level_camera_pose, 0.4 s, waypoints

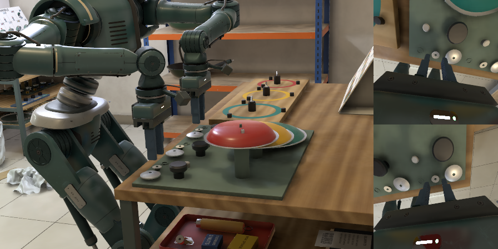R -94 407 1206, 0 100 0, -34 0 -94, 30. L 10 408 1488, 0 100 0, -35 0 -94, 29. Base. Camera 461, -2 28 96, 100 6 0
R477602552500600500466500406030 L502602622500600500465500406029 B500500500

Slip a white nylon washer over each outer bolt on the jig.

R477609552 L503609622500600500466500406029
